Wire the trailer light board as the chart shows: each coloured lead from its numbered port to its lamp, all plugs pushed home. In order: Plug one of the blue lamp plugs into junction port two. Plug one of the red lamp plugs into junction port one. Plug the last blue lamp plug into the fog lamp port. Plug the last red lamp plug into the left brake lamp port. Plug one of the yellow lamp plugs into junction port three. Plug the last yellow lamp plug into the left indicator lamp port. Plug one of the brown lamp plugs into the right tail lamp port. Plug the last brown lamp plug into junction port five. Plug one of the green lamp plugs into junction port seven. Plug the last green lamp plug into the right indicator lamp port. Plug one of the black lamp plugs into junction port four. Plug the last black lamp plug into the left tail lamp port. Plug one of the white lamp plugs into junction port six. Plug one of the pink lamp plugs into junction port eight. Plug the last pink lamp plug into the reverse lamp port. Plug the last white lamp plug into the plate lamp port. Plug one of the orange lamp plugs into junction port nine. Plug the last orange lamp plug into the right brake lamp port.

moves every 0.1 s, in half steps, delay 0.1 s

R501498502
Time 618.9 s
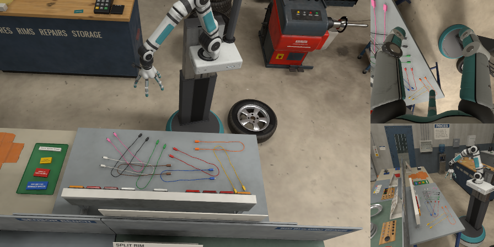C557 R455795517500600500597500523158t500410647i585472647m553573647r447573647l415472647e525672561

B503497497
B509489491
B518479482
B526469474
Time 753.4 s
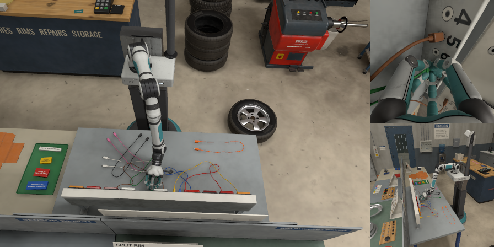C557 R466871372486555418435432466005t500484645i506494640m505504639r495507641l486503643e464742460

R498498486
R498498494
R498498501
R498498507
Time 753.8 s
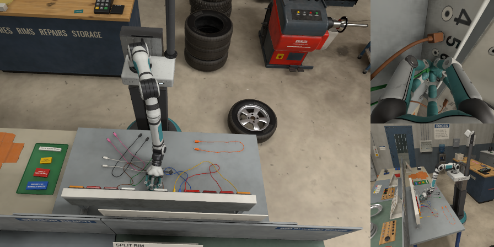C557 R466871372486555418435432466005t500484645i506494640m505504639r496508641l486503643e464741460

R498498510
R498496510
hold
Rt500523485l530499478
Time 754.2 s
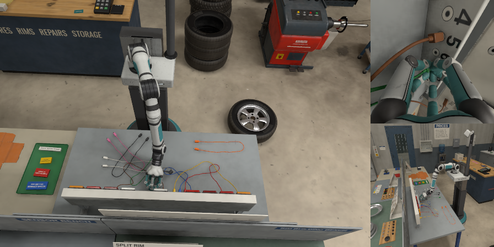C557 R466871372486554417435432466005t500484645i506493640m505503639r496508641l486504643e464741460

hold
R498498507t500518489i484509487m489488488r510484486l523502484
R498498504t500506496i494503496m496496496r503494496l508500495
R497496500t500499500i501500500m500501500r499500500l500499500
R497494500l500499500
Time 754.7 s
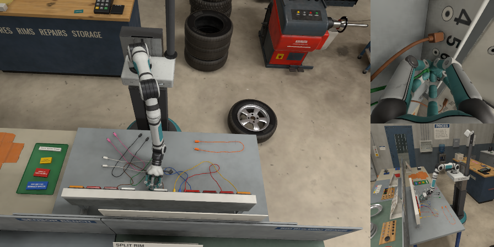C557 R466870372486554417435432466006t500483645i506493640m506504640r496508641l485504643e464741460

R498492501m500500499r500501500l500500499
R500490506t500501499i501501499m499500499r500500499l500500499
R499490508i501501500
R497488515t500498498i504500500m501502500r498502500l498499499
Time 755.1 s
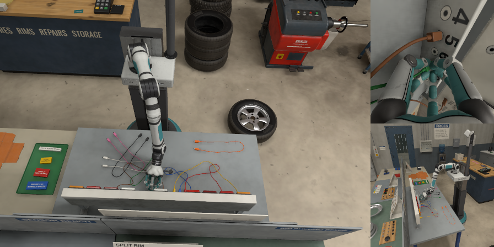C557 R467869373486555417435432466011t500480646i508492641m507506640r495510641l483503644e464740460

R497488521t500492499i512499503m506511503r492509502l492494501
R498488528500494500500t500485500i518497504m510517505r489513504l488490502
R500488531500486500500t500489502i517498505m510516505r489513504l489490503
R501488538500480500500i512499503m507511503l492493502
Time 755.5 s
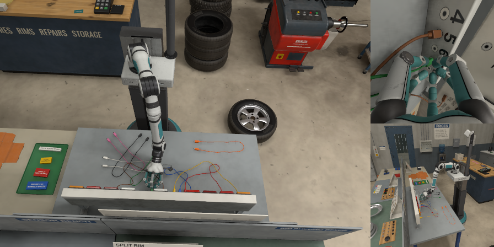C557 R467867378489555417436432464035t500469645i521490644m514517644r487520644l475496645e464735461

R504486544502474499500i507500502m503506502r496505502l496496501
R506488550502468499500m502504501
R507490552501466502500
R509492548501464502500r499501500
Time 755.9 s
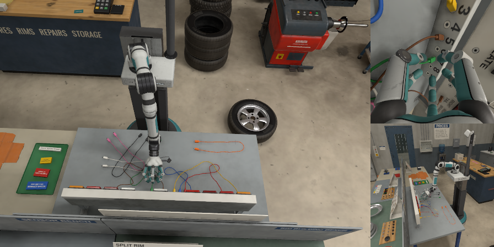C557 R469865388506556417445433451049t500466647i530490646m519526646r482526646l469491646e458730461

R511492543502462499500i501500500
R511494541502462499500r499500500
R511494541502464499500
R511494538502464499500
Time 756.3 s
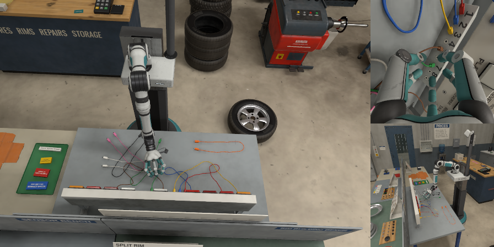C557 R472863397528557423461433437050t500466647i531490646m520527646r481527646l469491646e451727461

R512496535500462500500
R513496534501462502500
R513496534501462502500
R513496534500462500500
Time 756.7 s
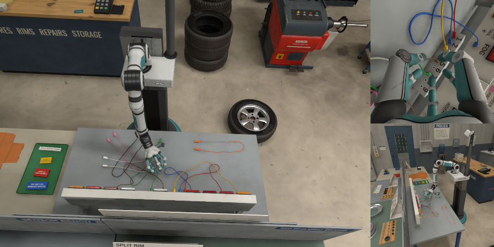C557 R476863405548558434480434428050t500466647i531490646m520527646r480527646l469491646e444726460

R513498531502462499500
R513498528503464500500
R513498531501464502500
R515496530500462500500
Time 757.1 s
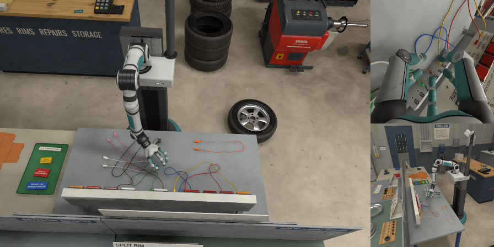C557 R480863412564559450501434425050t500466647i531490646m520527646r480527646l469491646e439725460

R513498528500462500500
R513498528501464502500
R515498527501464502500
R516498528500464500500
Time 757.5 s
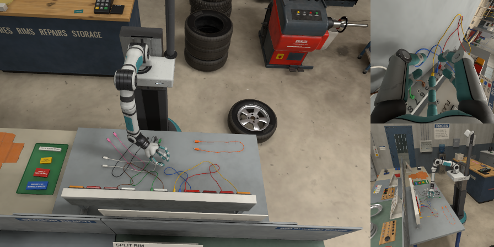C557 R484862419575559470523435428050t500466647i531490646m520527646r480527646l469491646e437726460

R516498528500464500500
R516498525501462502500
R516498525501462502500
R515498527500464500500
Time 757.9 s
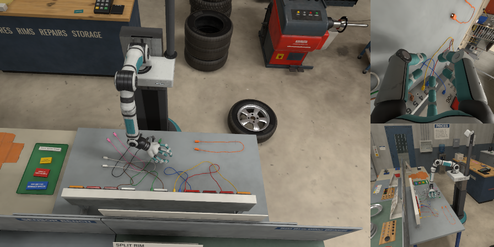C557 R488863425580560493543435437050t500466647i531490646m520527646r480527646l469491646e438728460

R515498527500464500500
R516498525500464503500
R518498527500464503500
R516500525500464500500
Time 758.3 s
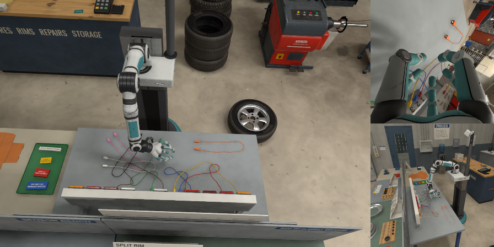C557 R492863431578561514560436451050t500466647i531490646m520527646r480527646l469491646e442729459

R516500525500464500500
R515498524498464501500
R516498525498464501500
R516500525501464502500
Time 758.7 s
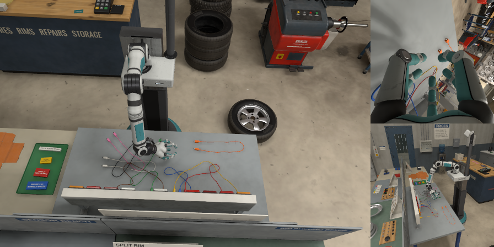C557 R495863437570562535571436470050t500466647i531490646m520527646r480527646l469491646e448732459

R516500525501464502500
R516498525498464501500
R516498525497464500500
R517500523498464501500
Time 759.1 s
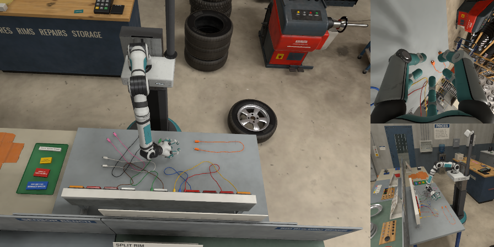C557 R499863443557563553577437491050t500466647i531490646m520527646r480527646l469491646e455735459

R517500523500464500500
R517500523500464500500
R515500524498464501500
R513498521498466501500
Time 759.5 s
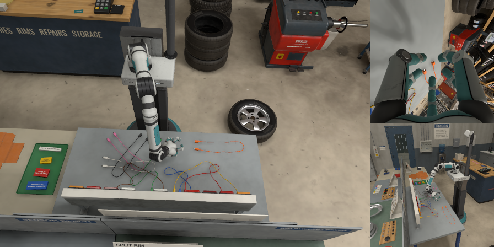C557 R503864448540563566577438513050t500466647i531490646m520527646r480527646l469491646e463738460

R511498516498470501500
R506500510499476498500
R504498507499482498500
hold
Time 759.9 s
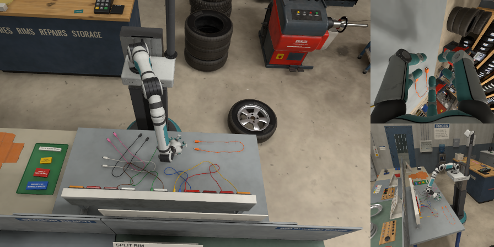C557 R504864451525564572573438530050t500466647i531490646m520527646r480527646l469491646e469740461

R498498504500498500500
R497498503
hold
hold
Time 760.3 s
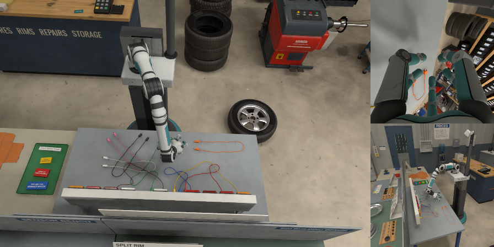C557 R504864451524564573572438531050t500466647i531490646m520527646r480527646l469491646e469741462

hold
B500496500
B499484500
B498469500
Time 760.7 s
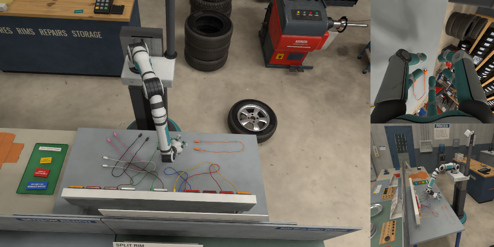C557 R503864451523564573572438531050t500466647i531490646m520527646r480527646l469491646e466740462

B497456500
B497450499
B497452499
B497460500
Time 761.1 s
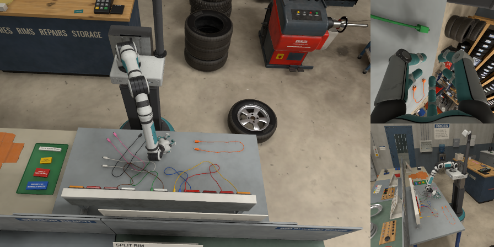C557 R480864453524564573572438531050t500466647i531490646m520527646r480527646l469491646e445740463

B498474500
hold
hold
hold
